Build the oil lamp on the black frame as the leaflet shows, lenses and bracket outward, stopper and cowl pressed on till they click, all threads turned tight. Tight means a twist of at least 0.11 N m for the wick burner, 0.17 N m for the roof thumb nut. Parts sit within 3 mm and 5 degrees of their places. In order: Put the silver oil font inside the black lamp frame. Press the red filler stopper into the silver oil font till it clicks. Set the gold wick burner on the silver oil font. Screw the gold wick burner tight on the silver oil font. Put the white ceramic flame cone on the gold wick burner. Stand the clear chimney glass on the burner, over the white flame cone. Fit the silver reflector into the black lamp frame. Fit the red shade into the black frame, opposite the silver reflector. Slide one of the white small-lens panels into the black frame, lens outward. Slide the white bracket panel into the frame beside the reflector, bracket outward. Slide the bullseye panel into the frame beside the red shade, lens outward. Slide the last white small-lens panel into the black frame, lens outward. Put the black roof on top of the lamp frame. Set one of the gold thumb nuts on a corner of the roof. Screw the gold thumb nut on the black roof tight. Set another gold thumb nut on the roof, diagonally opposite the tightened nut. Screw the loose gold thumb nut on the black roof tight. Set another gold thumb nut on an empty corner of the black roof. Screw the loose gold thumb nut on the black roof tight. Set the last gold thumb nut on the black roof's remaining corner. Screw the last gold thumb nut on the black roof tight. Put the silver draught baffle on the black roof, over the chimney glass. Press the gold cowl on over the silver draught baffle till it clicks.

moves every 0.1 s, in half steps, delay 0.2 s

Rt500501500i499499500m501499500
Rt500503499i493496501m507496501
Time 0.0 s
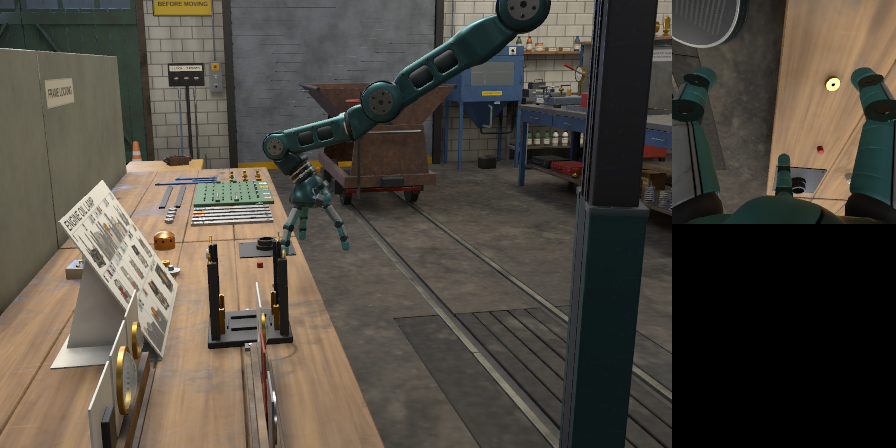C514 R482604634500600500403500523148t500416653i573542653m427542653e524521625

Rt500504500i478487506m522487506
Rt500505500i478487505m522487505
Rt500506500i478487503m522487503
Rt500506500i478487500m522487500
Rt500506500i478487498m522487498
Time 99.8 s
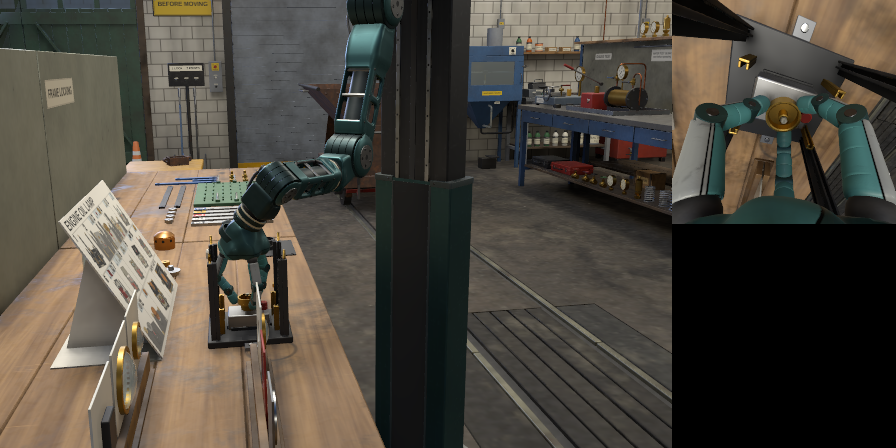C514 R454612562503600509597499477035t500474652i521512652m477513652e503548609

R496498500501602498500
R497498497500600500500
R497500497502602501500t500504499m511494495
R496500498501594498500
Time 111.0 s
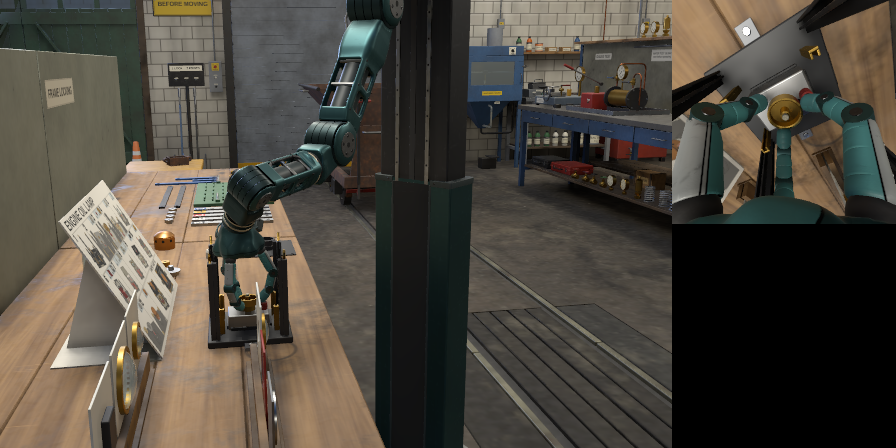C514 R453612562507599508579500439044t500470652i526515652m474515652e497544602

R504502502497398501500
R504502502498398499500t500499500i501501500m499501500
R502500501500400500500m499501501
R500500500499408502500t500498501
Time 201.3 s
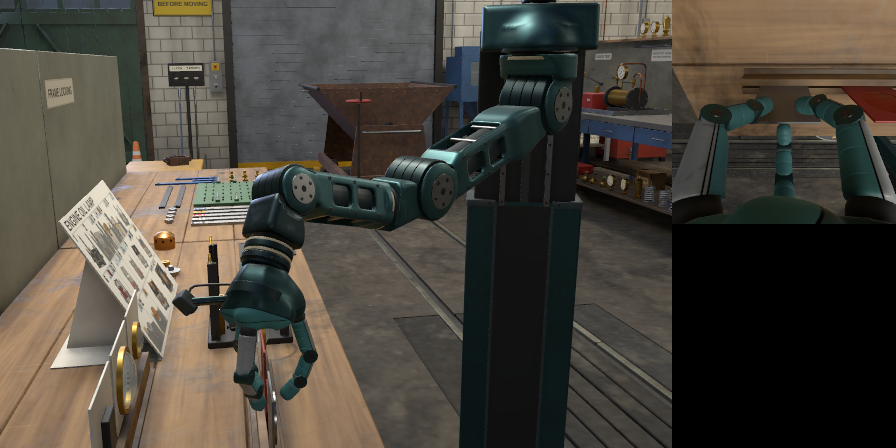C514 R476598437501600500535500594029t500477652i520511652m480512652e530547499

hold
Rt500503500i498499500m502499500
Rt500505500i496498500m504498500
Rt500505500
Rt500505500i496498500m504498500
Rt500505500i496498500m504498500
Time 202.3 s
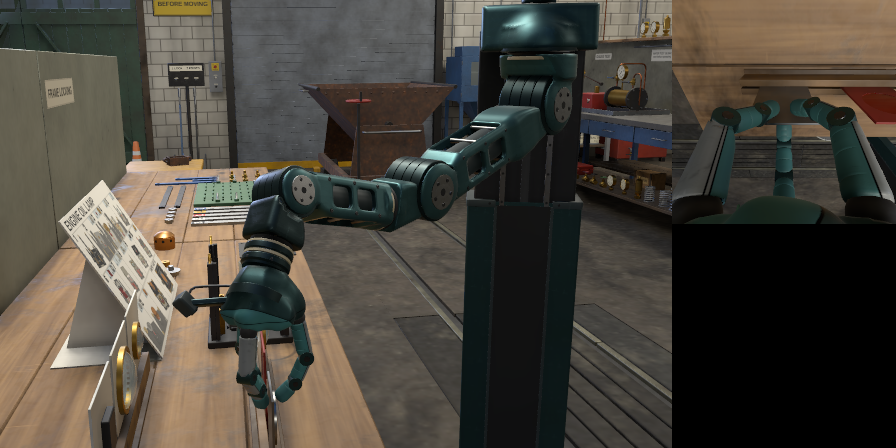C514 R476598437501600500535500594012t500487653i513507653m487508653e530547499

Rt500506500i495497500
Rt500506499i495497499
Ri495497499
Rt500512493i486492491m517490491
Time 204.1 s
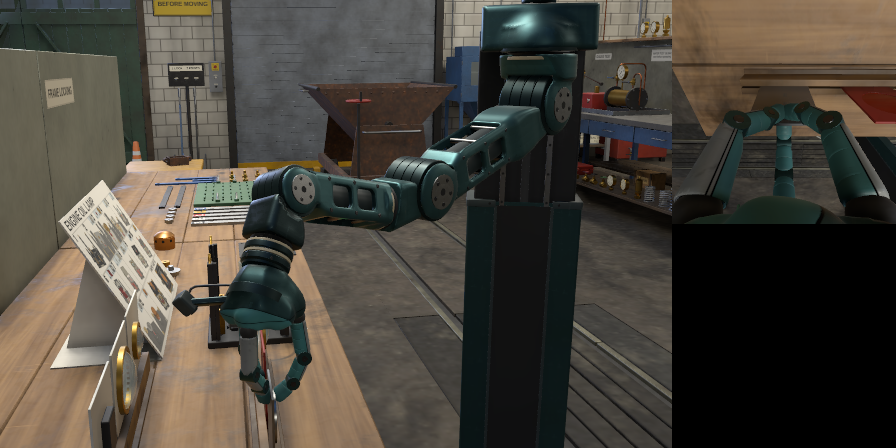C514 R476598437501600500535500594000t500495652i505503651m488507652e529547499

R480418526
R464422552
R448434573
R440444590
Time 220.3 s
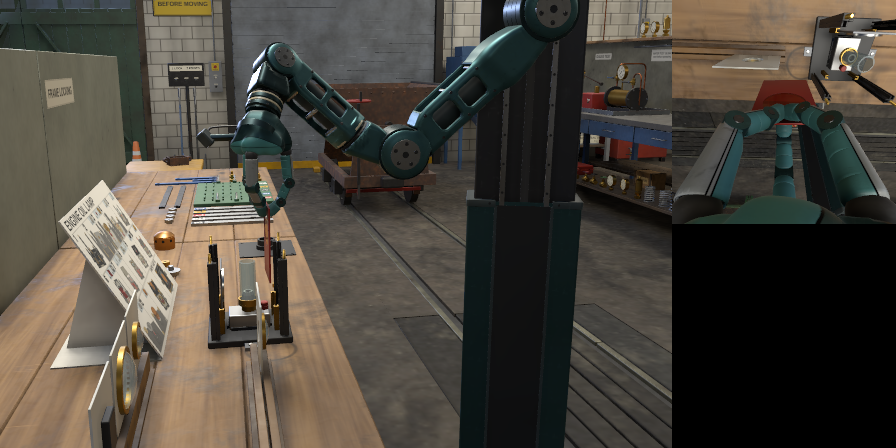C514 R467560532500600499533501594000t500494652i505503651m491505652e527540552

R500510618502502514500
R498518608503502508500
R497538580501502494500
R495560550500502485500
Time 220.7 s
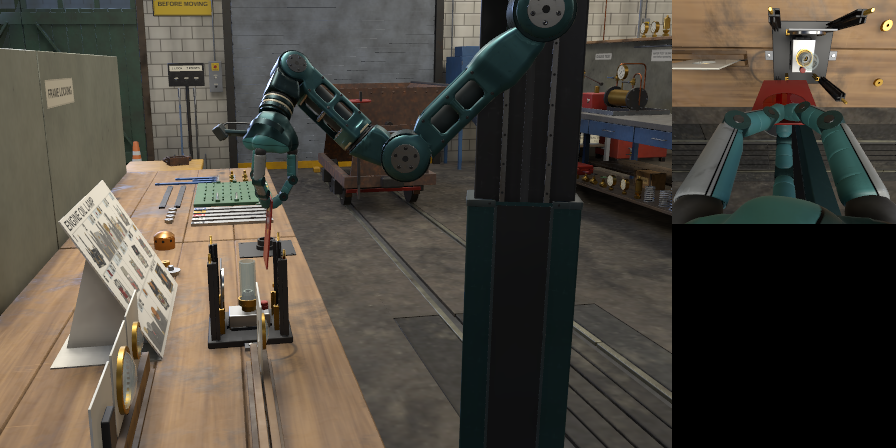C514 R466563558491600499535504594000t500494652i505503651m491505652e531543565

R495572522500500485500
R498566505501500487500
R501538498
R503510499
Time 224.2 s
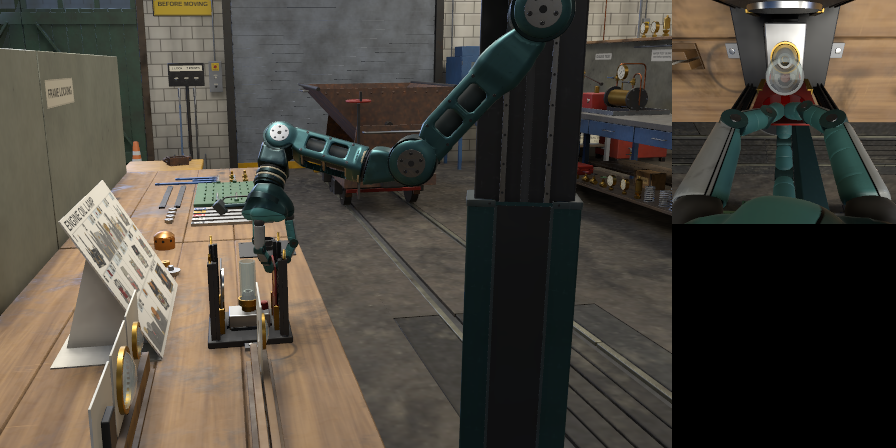C514 R465596564502600500536500593004t500491652i508505651m488507653e535546567

Rt500494501m497502500
Rm500500501
Ri502501501
hold
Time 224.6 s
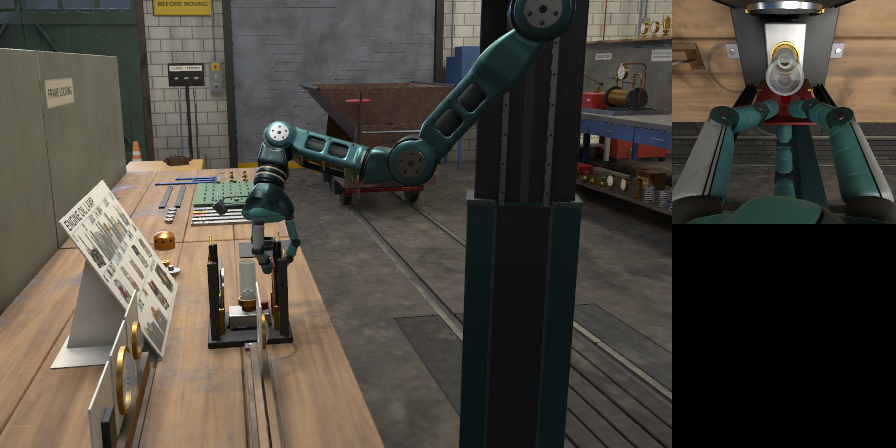C514 R465596564502600500536500593017t500483652i513508652m484509652e535546567

hold
R499466487500496500500t500497500i503502500m498501500
R497434468500490500500t500496500i504502500m497502500
R491422437500480500500t500496500
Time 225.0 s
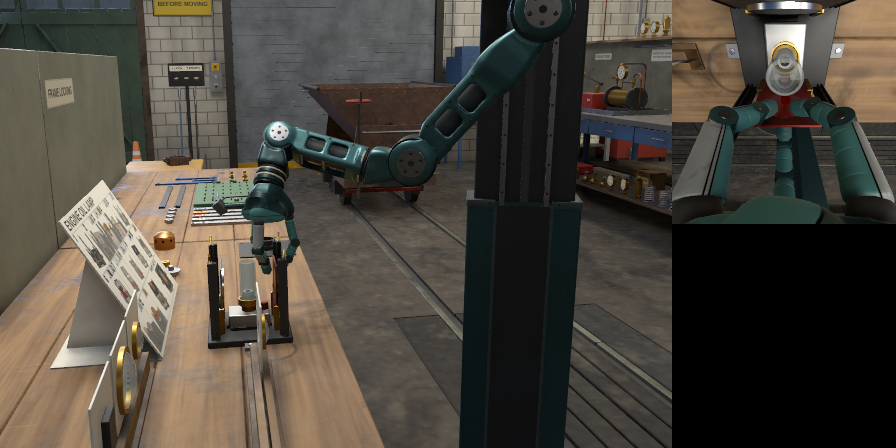C514 R465593563502600500534500594018t500482653i515509653m485509653e534546567

R488424409498472499500
R485432391500466500500
R485444382499464502500
R485466375499462502500
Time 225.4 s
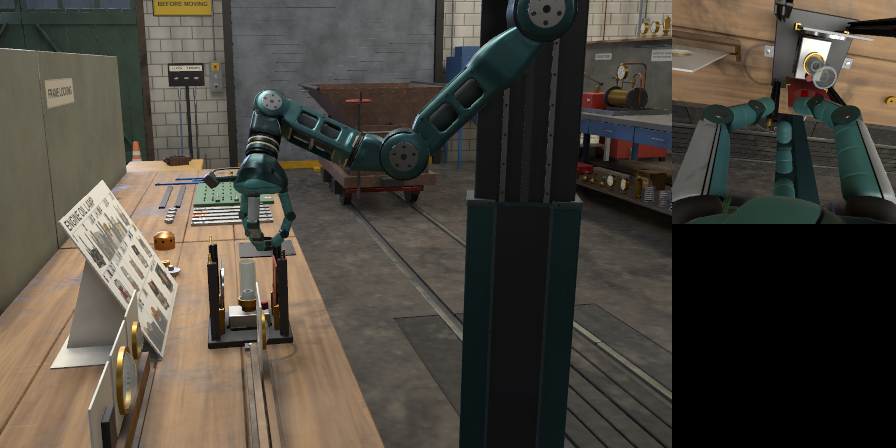C514 R463576542501600500512500599026t500479653i518511653m482511653e528541559

R485486375500462500500
R487500387500466500500
R489508407499474502500
R493508447497484501500
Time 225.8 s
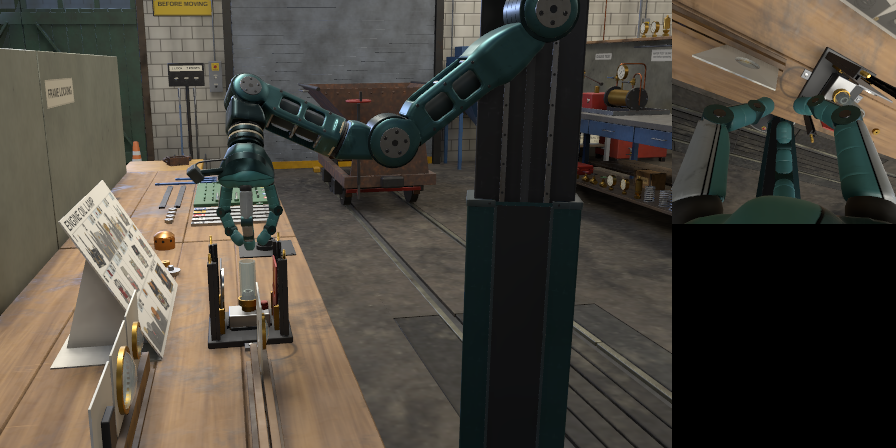C514 R461573518501600501487499599026t500478653i518511653m482511653e521532545

hold
hold
R501500503
hold
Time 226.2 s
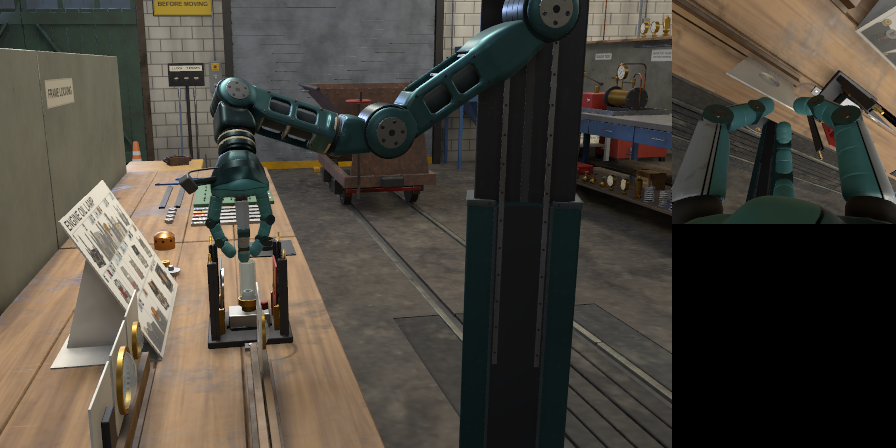C514 R460574512501600500480500598026t500478653i518511653m482511653e519529542

hold
B502500499
B509500497
B519500493
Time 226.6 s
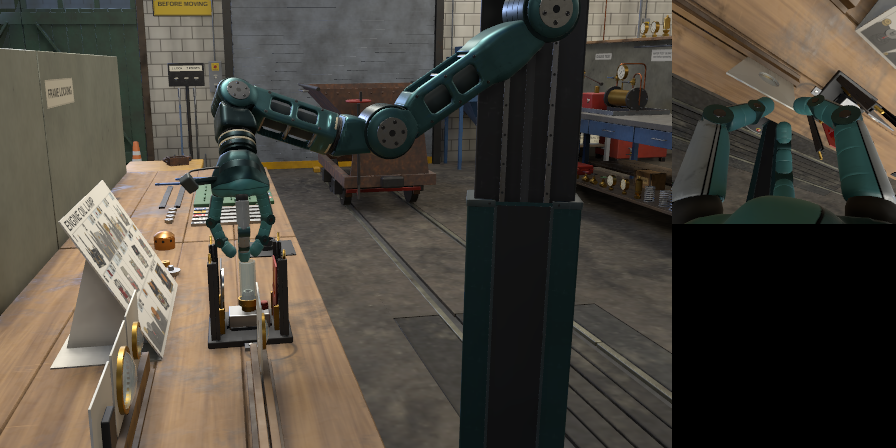C514 R460574511501600499481501598026t500478653i518511653m482511653e519530542

B529500490
B538500486
B546499483
B553499481
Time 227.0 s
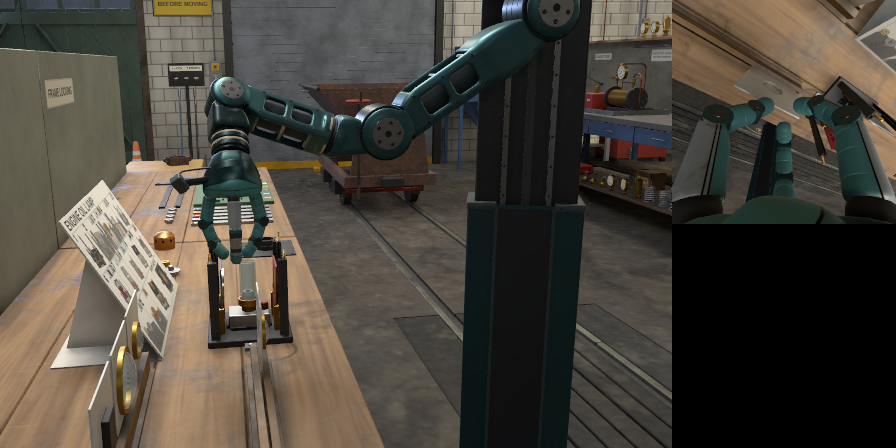C514 R456574504500600499483501599026t500478653i518511653m482511653e516530532

B558499480
R497500501 B563499478
B566498477
R499500497 B568498476
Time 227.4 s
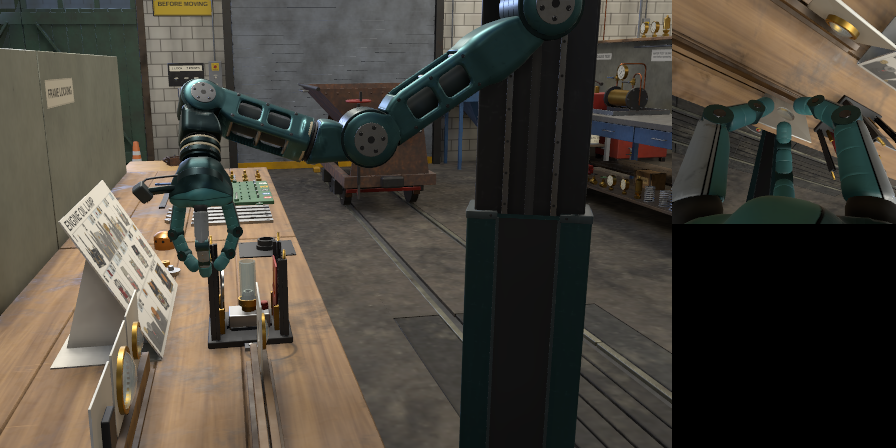C514 R446574488501600499489501599026t500478653i518511653m482511653e508529513

B567499477
B566499479
B563499478
B559499478
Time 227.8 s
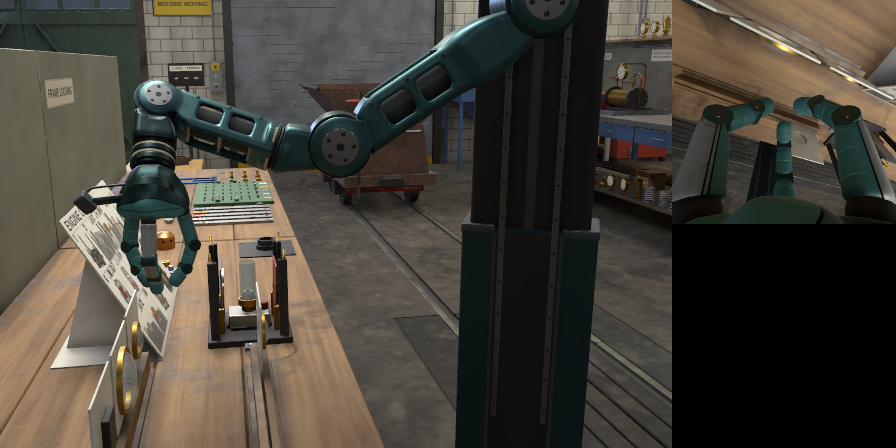C514 R433574469501600500496500600026t500478653i518511653m482511653e496529490

B552499481
B545499484
B538499487
B529499491
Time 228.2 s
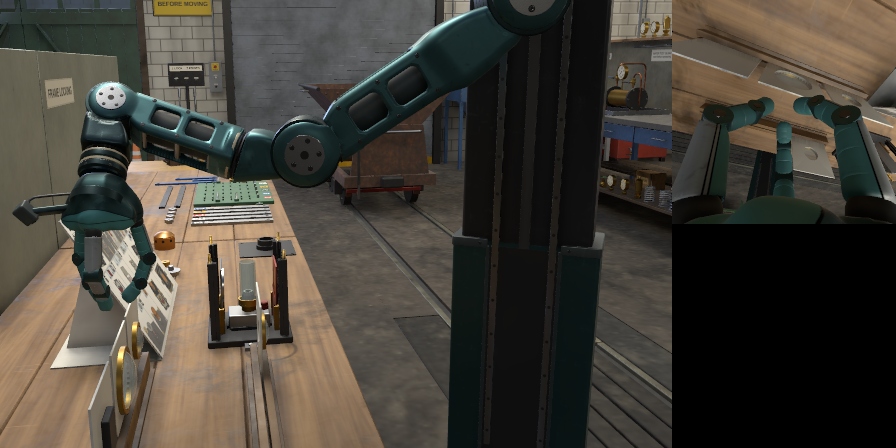C514 R420574455501600500503500600026t500478653i518511653m482511653e486529473

B519500495
R503498503 B509500498
B502500493
B499500480
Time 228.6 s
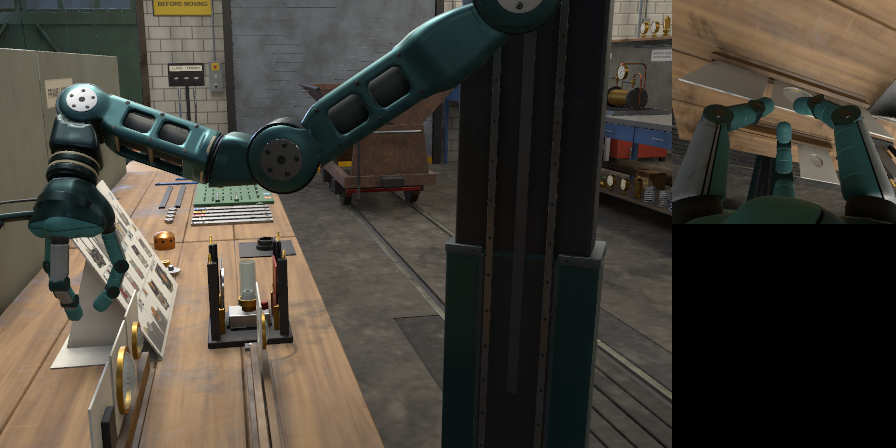C514 R417574450501600500504500600026t500478653i518511653m482511653e482529466

R502498505 B499500462
B500500447
R497502501 B500500438
B500500435
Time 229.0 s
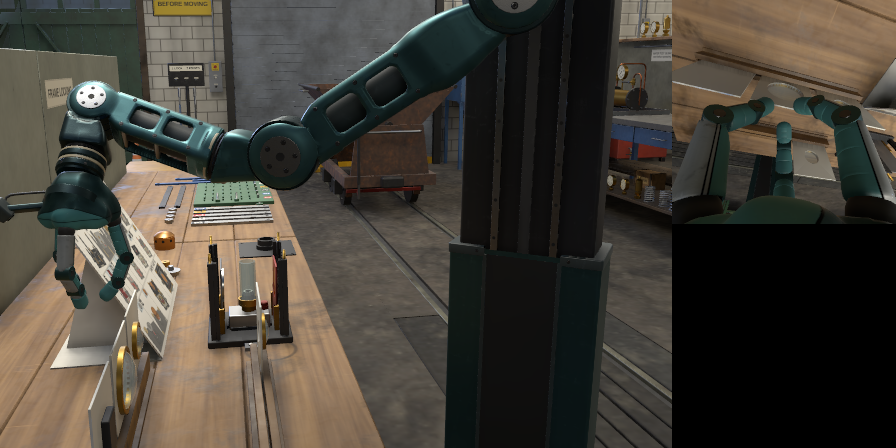C514 R414574470500600499517500599026t500478653i518511653m482511653e481529475

B500500438
B500500447
B500500461
B500500478
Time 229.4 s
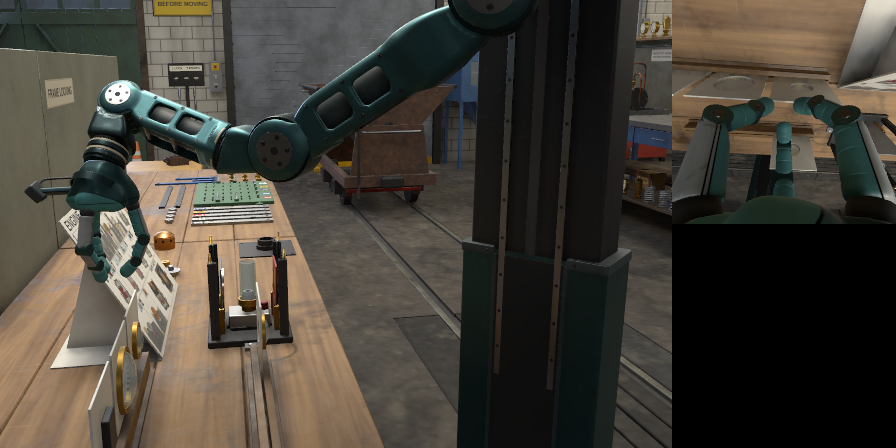C514 R415574496500600499534501594026t500478653i518511653m482511653e481529489

R500500496
hold
hold
hold
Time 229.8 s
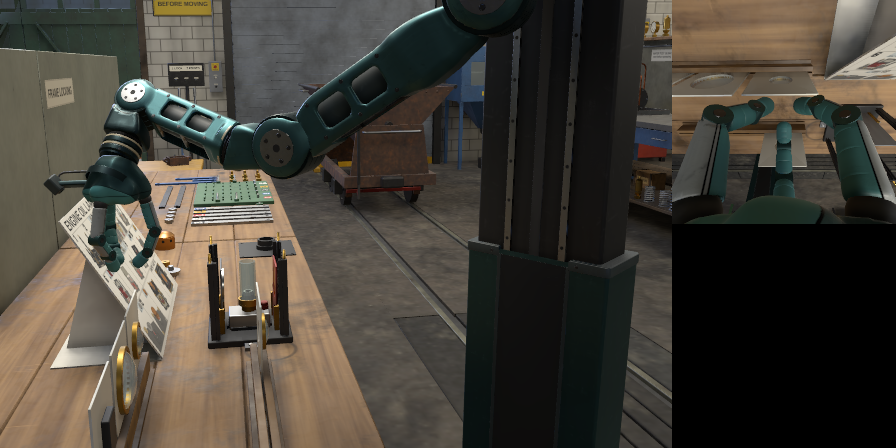C514 R415574499500600499536501593026t500478653i518511653m482511653e481529493

hold
R503508497
R508514492502498501500
R506512492
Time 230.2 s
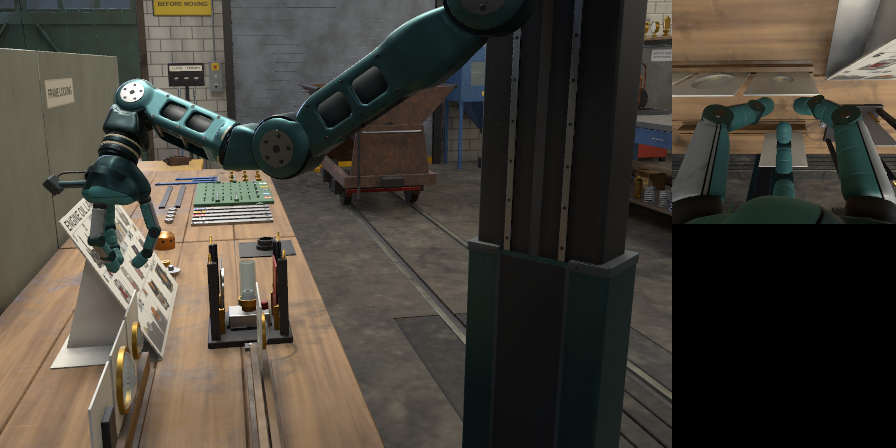C514 R415574499500600499536501593026t500478653i518511653m482511653e482530492

hold
R500500500
hold
hold
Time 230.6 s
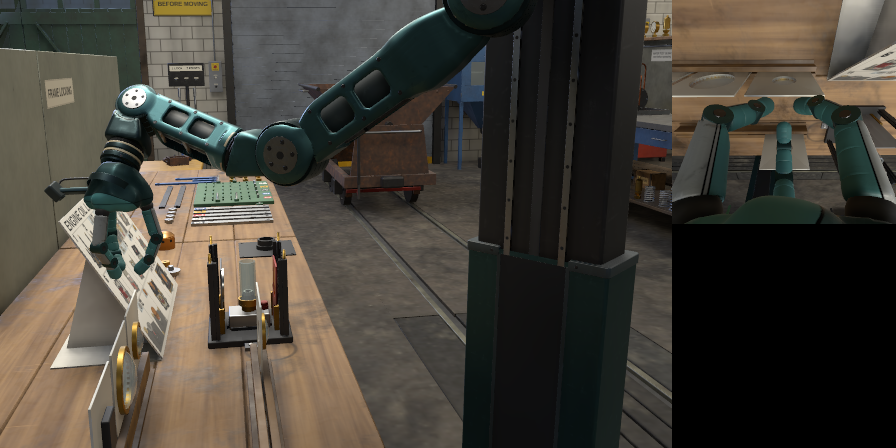C514 R416576498500600500535500594026t500478653i518511653m482511653e483532491

hold
hold
R500500500
hold
hold
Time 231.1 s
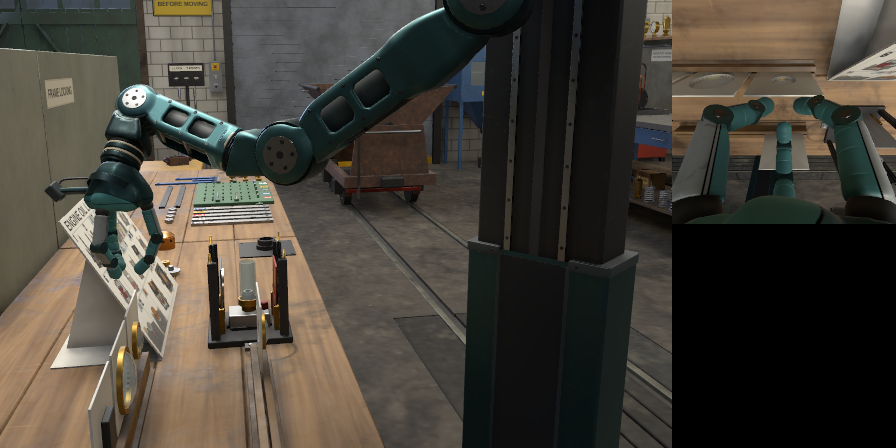C514 R416576498500600500535500594026t500478653i518511653m482511653e483532491

R499528502
R498558499
R498564499
R498556499
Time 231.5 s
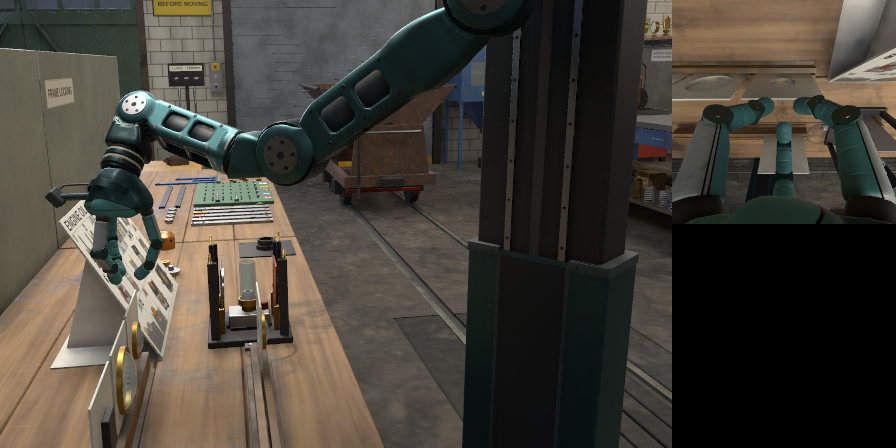C514 R416582498500600500536500593026t500478653i518511653m482511653e483532491

R500540500
R500526500
R500512500
hold
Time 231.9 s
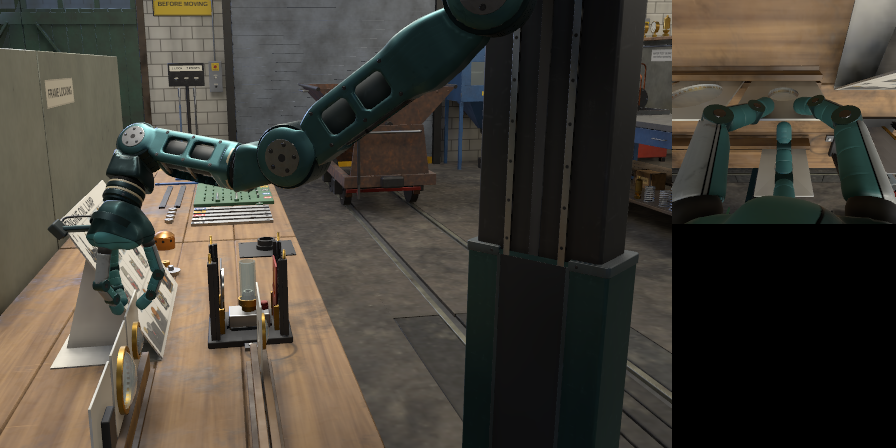C514 R415592498500600500535500593026t500478653i518511653m482511653e483533491

hold
Rt500505500i496497500m505497500
hold
Rt500505500i495497500m505497500
Rt500505500i495497500m506497499
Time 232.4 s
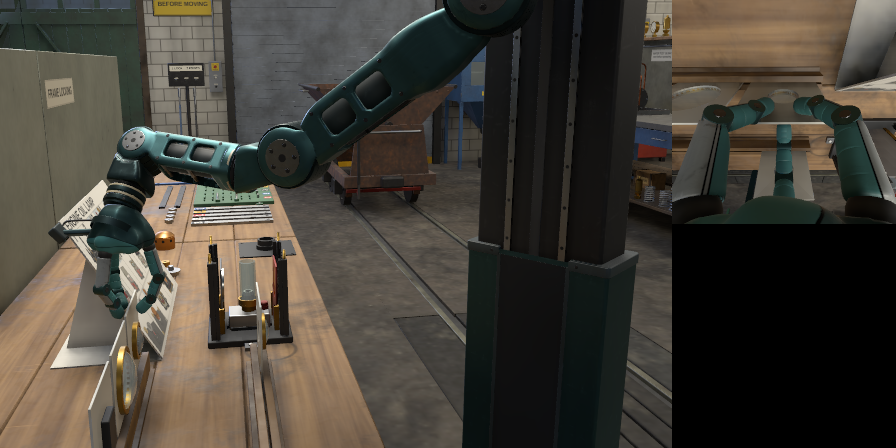C514 R415592498500600500535500593021t500481653i517510653m484509653e483533491

Rt500505500i495497500m505497500
Rt500505500i495497500m505497500
Rt500505500i495497500m505497500
Rt500501500i495497499m501500499
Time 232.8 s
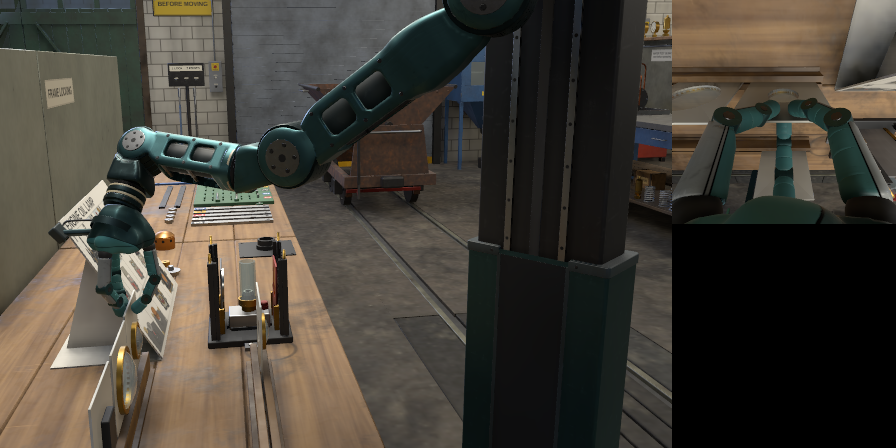C514 R415592498500600500535500594008t500487653i511506653m490506653e483533491

Ri494497499
Rt500512493i485491490m518490489
Rt500523486i473484477m531482477
Rt500529479i466480465m539478464
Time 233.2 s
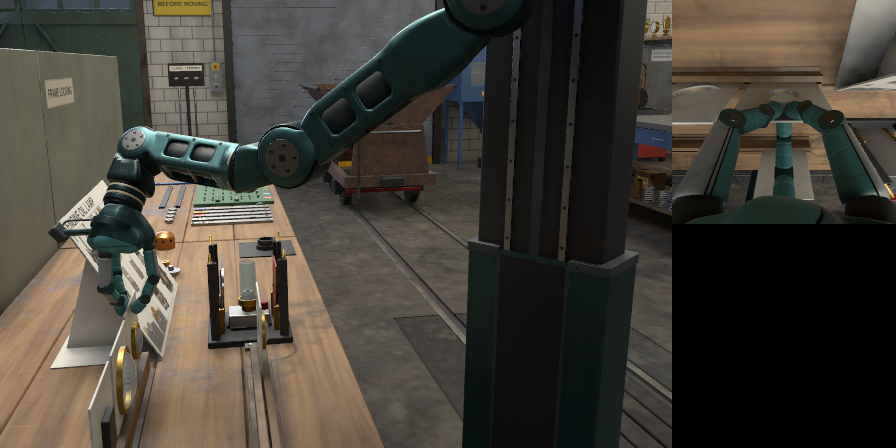C514 R415592498500600500535500594004t500489653i507504653m489506653e483533491

hold
Rt500526481i467481467
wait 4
R500496500
hold
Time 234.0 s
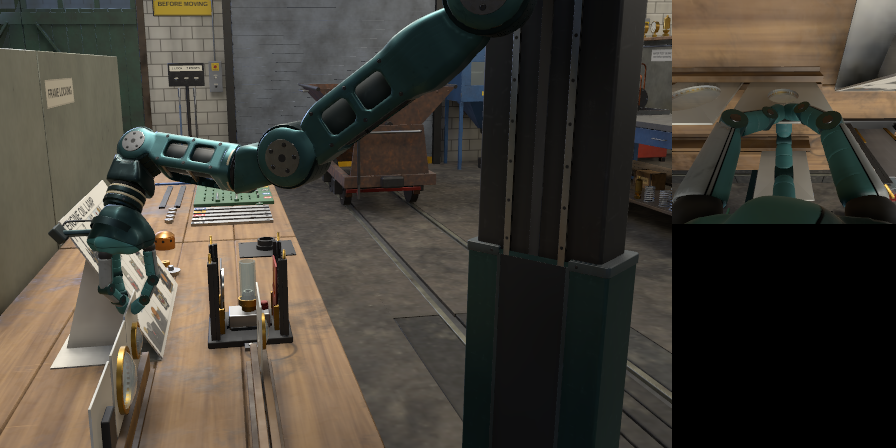C514 R415592498500600500535500594000t500494650i505503652m491505653e483533491

hold
hold
R502462501
R506424507500506500500
R524410526500524500500
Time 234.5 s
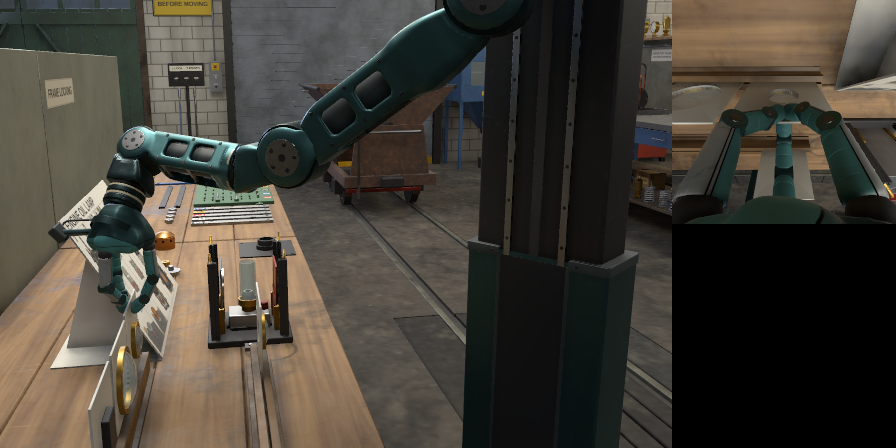C514 R416591498500600500535500594000t500494650i505503652m491505653e484533491

R545416546498542499500
R562426567498560499500
R572430580498572499500
R574434584498576499500
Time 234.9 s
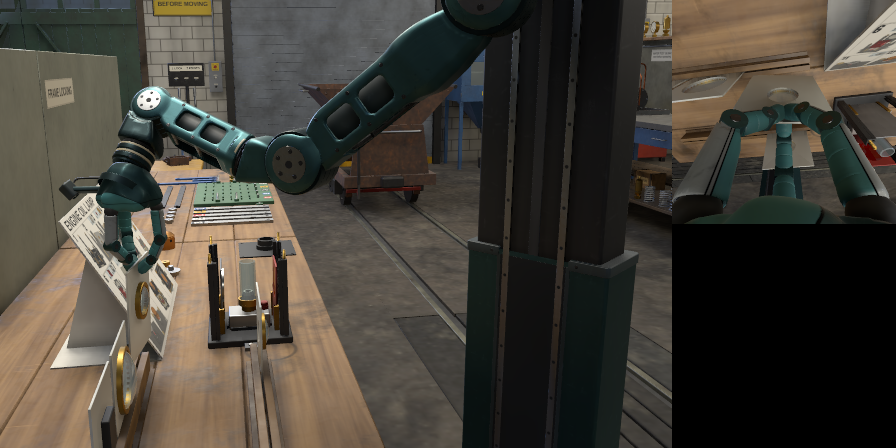C514 R424571508500600500561501579000t500494650i505503652m491505653e490538495

R575434586499580497500
R574436584499580497500
R574436584499580497500
R574436584500580500500
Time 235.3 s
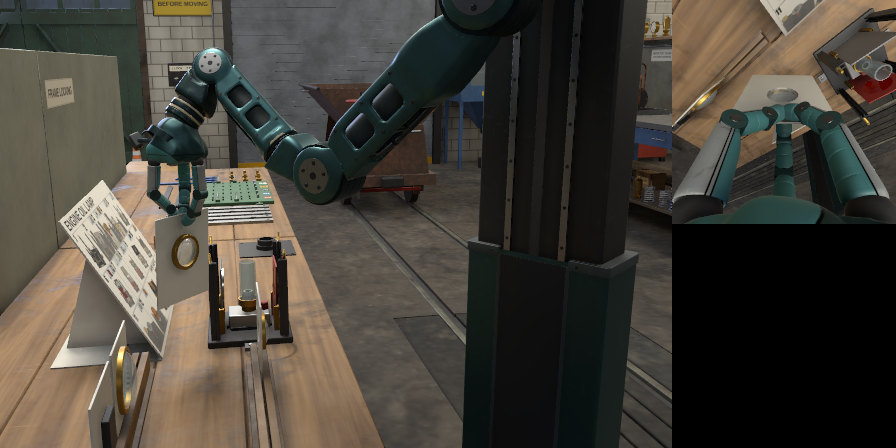C514 R438558524499600498593501538000t500494650i505503652m491505653e498541503

R571440582503576503500
R558466567501562498500
R542490549496548494500
R521500527496526494500
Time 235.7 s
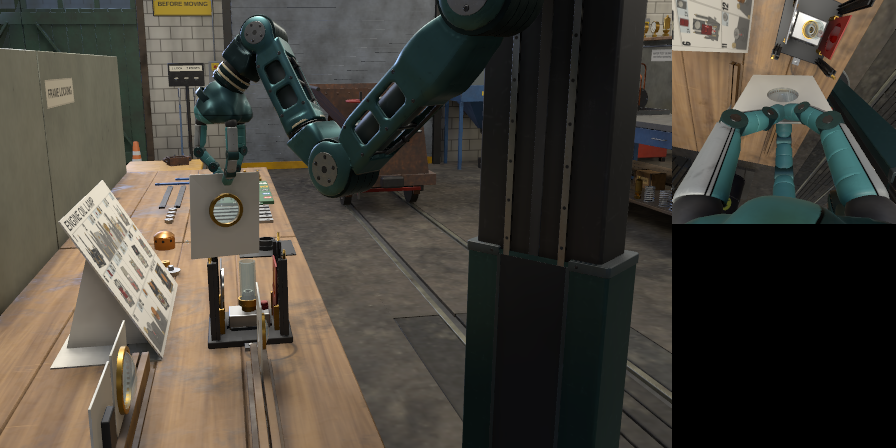C514 R453546542497600499598503481000t500494650i505503652m491505653e503539511

hold
hold
hold
hold
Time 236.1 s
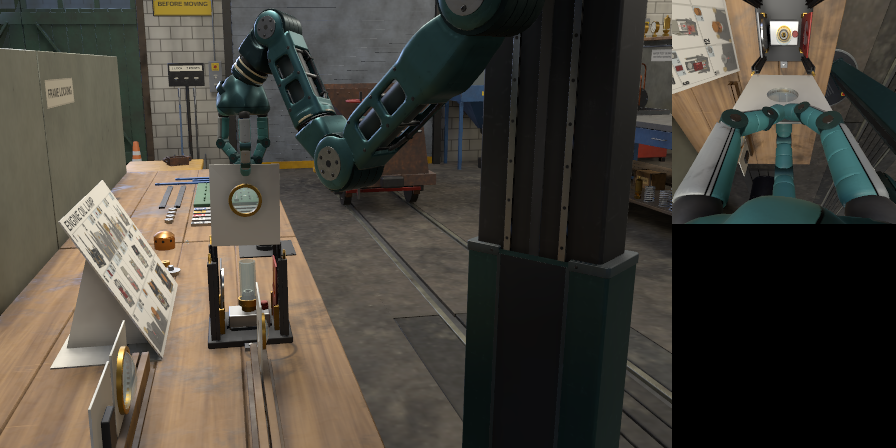C514 R457546547500600497594499465000t500494650i505503652m491505653e503538512

hold
hold
R503500499
hold
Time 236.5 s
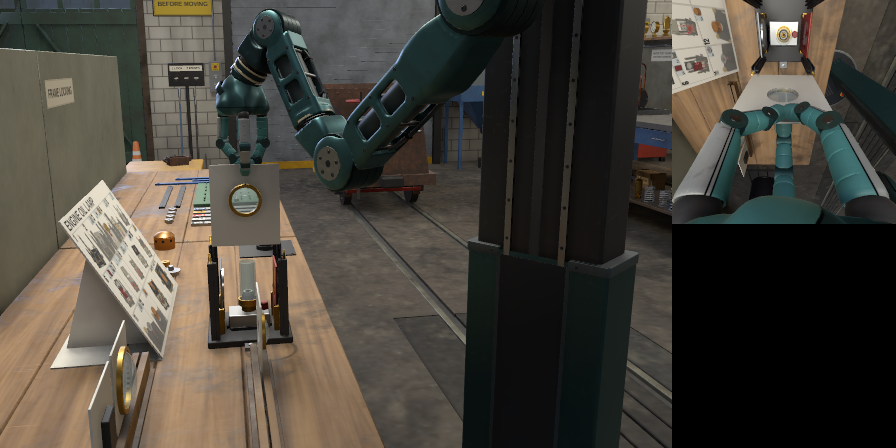C514 R457545547500600497594499465000t500494650i505503652m491505653e503538512

hold
R500498500
hold
R503502499
R507510499498498504500
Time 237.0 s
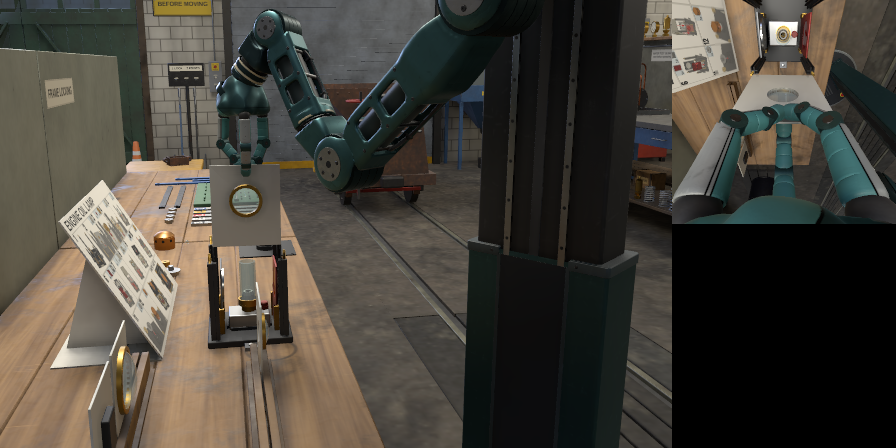C514 R457546547500600497594499465000t500494650i505503652m491505653e503538512

R509516500499498506500
R509522500499500506500
R504524500
R500520500499500502500
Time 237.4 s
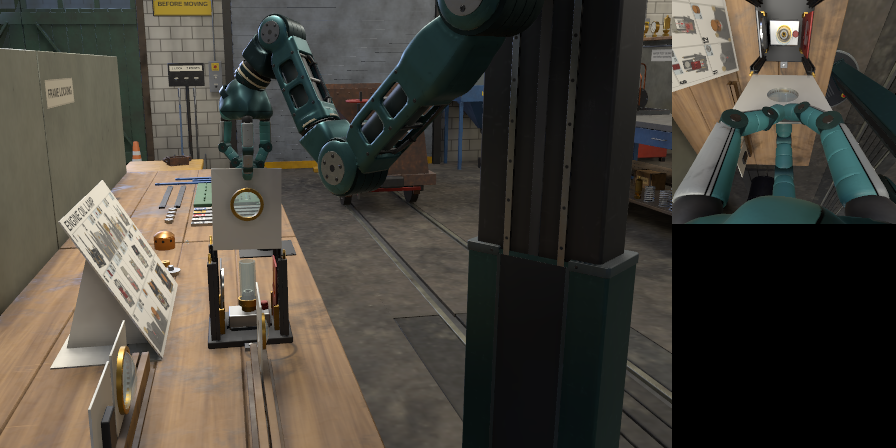C514 R458548547497600497594502466000t500494650i505503652m491505653e507542511

R498514499
R500508500
R504502500
R508500501
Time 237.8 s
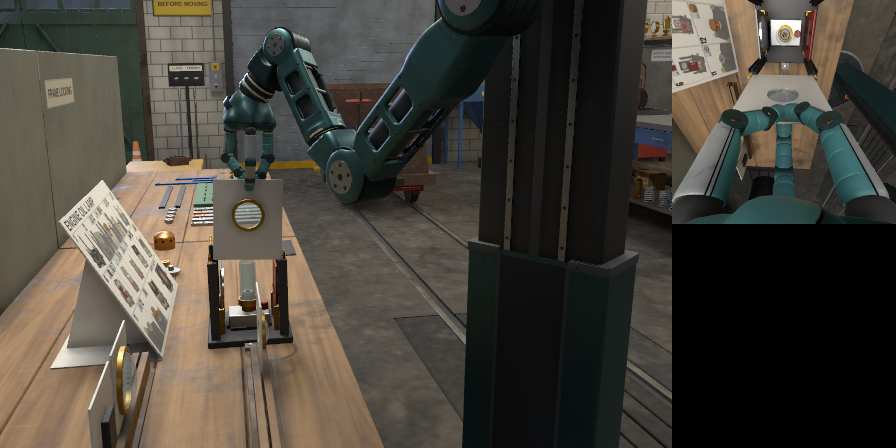C514 R458553547496600496594502466000t500494650i505503652m491505653e508543510

R502502501501500498500
R490510498501500492500
R486512496502500490500
hold
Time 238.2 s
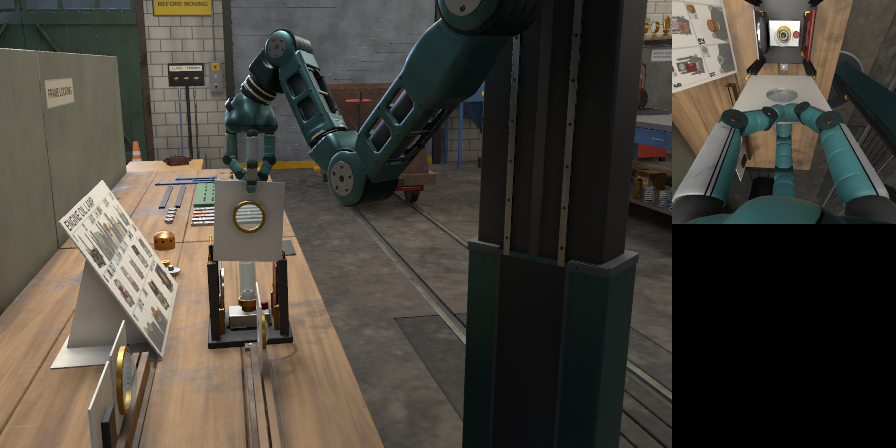C514 R459554547497600496594501466000t500494650i505503651m491505653e507543509

hold
hold
hold
R500498500
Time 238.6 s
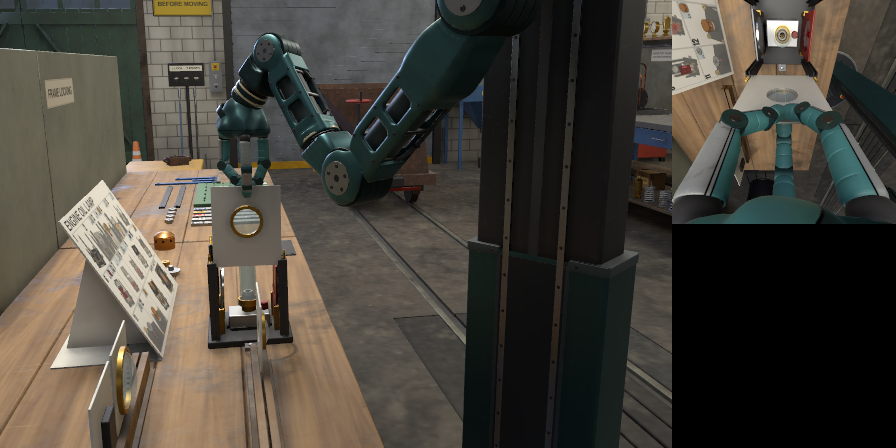C514 R457555547501600497594498466000t500494650i505503651m491505653e507543509

R498504499
R498530499
R500560500
R500574500
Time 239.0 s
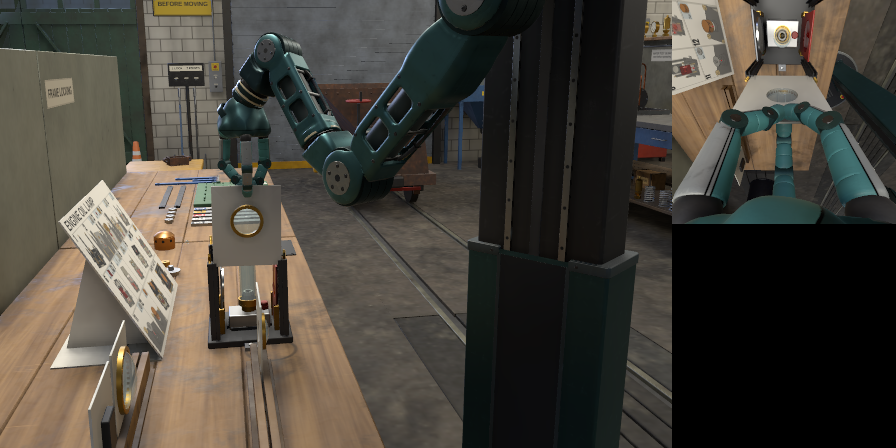C514 R457556547501600497594499466000t500494650i505503651m491505653e507544508

R500574500
R500574500
R500574500
R502574501501500498500
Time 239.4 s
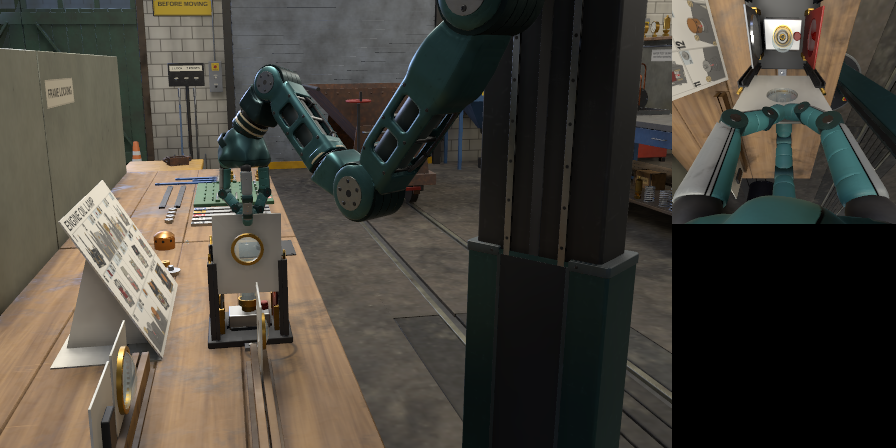C514 R457574547501600497594498466000t500494650i505503651m491505653e513550502

R502570501
R502550501
R502528501
R502512501
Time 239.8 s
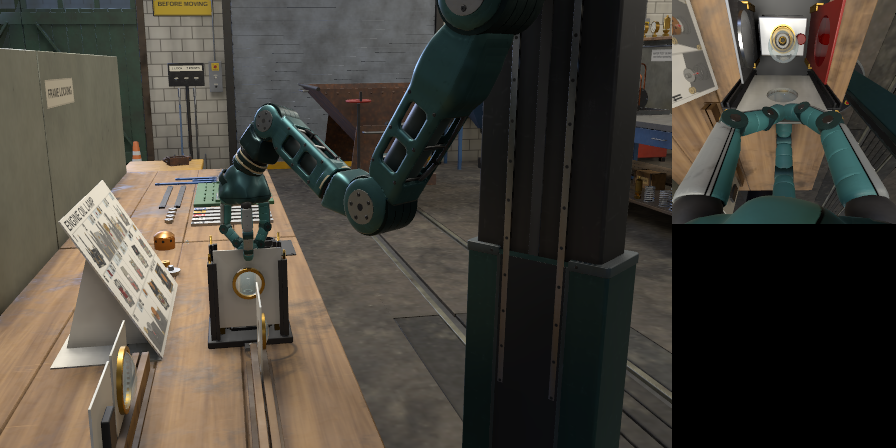C514 R457588547502600497594497466000t500494650i505503651m491505653e516553499

hold
hold
Rt500523484i470483471m534480469
Rt500510493i484491486m520488485
R502498501t500495500i503501498m501499497
